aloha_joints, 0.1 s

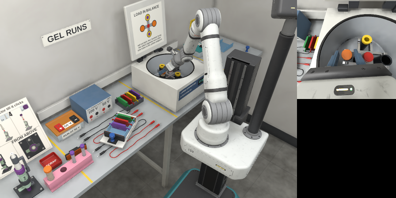R joints 130 31 119 95 28 48, -227 -499 177, 4 -67 -74, -100 -6 1, 47. Torso joints 537. Base. Camera 961 316 1117, -61 -48 -63, -62 78 0
[2.273, 0.536, 2.072, 1.664, 0.483, 0.843, 0.42, 0.537, 0.000, 0.000, 0.000]

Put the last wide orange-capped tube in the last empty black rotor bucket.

[2.258, 0.489, 2.084, 1.611, 0.473, 0.917, 0.48, 0.537, 0.000, 0.000, 0.000]
